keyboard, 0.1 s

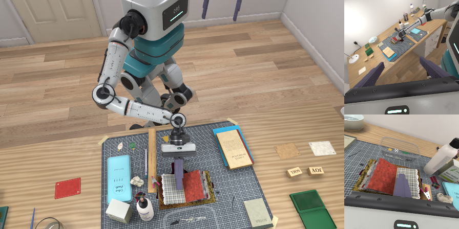R 25 895 321, 2 59 -81, -98 -13 -12, 0. L 205 549 953, -21 62 -76, -91 16 39, 128. Camera 1672, 0 80 60, 100 0 0

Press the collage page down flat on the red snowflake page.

-
